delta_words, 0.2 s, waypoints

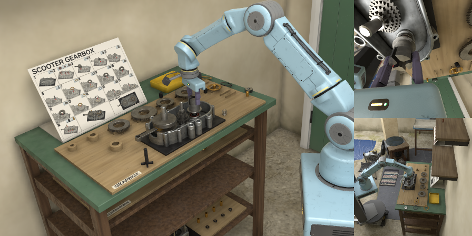R -2 736 1433, 0 100 -1, -49 1 87, 43. Camera 847, -4 50 87, 100 8 0

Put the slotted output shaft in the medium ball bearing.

R down 4 tipaway 0 close 10
